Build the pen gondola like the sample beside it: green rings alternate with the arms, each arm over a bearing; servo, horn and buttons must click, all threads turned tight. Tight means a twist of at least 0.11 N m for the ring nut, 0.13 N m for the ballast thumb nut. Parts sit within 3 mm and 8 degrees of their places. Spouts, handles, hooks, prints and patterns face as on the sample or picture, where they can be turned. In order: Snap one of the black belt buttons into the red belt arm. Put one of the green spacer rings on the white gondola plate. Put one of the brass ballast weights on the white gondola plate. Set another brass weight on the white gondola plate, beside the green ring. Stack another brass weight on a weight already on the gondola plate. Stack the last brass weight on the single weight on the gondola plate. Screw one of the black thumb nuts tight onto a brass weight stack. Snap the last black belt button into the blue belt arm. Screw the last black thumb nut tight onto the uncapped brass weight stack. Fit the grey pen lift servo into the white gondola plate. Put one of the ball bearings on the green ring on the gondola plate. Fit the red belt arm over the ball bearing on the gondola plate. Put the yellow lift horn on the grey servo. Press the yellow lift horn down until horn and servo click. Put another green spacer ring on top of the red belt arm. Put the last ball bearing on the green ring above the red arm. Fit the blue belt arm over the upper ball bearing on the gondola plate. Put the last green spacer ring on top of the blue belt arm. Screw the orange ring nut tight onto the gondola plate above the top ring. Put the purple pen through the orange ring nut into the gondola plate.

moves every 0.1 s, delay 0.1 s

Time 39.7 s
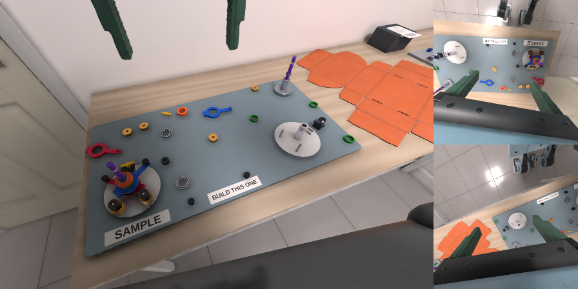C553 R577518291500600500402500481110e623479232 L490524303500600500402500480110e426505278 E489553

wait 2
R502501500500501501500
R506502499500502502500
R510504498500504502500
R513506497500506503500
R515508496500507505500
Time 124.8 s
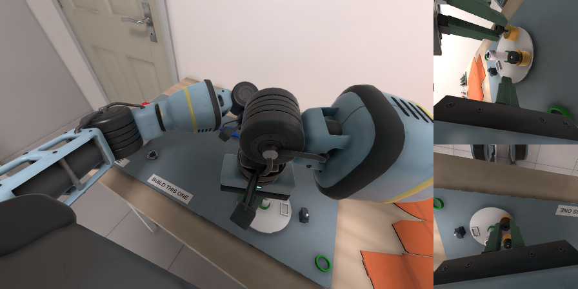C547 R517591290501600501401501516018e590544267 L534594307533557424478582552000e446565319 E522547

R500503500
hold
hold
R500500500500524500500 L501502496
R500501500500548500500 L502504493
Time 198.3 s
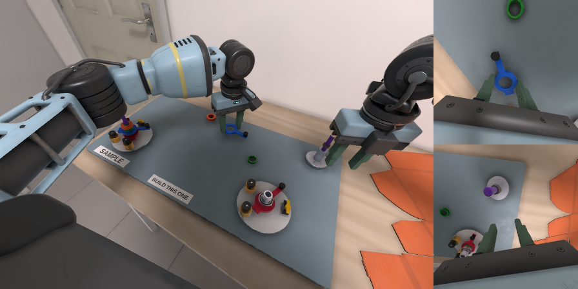C547 R570580310501600501599499484039e615538248 L511592355501600500406500466044e441541322 E522547

L512475454500512500500
L514481450499513500500
L514488448499513501500
L514491447499512500500e510494499
L514494446499512500500e511495499
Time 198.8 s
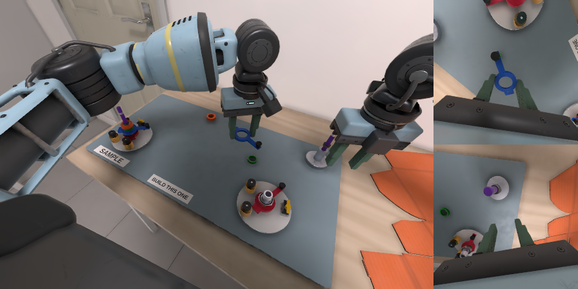C547 R570580310501600501599499484039e615537248 L518580329500600500401500489044e443537322 E522547

L514497447500513500500e516497498
L515500447500513500500e520499497
L514501449499512500500
L511508457499512500500
L509509468499512500500
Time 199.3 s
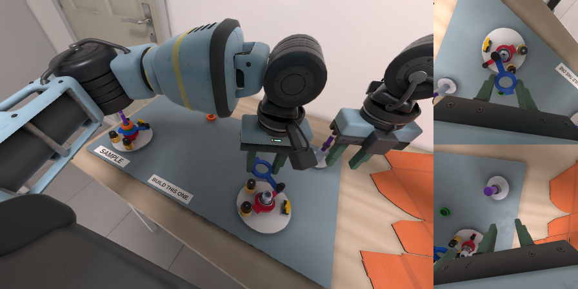C547 R570581310501600501599499484039e615538248 L526580301500600500401500512044e454537321 E522547

L505507483499508500500
hold
hold
hold
L499506500501499500500
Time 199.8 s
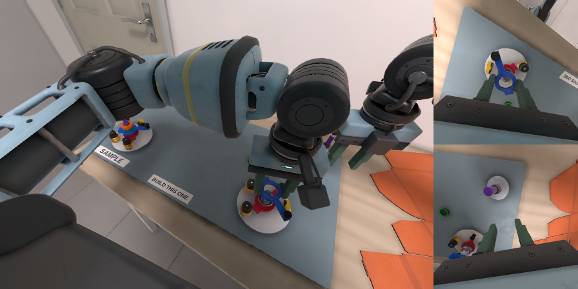C547 R570580310501600501599499484039e615537248 L528583295500600499402500522044e456538320 E522547

L498513500501498500500
L498516500
L499515501
L500512500
L500509500
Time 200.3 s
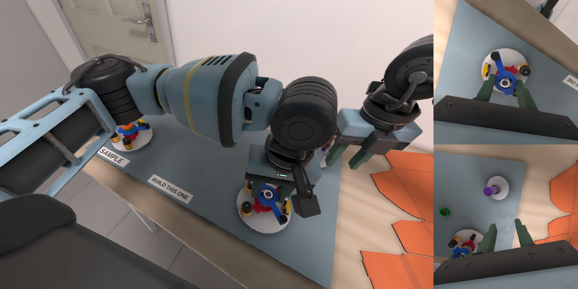C547 R570580310501600501599499484039e615537248 L527589295500600500402500520044e455542320 E522547

L500507500
L500506500
L500506500
L500506500
L500508500
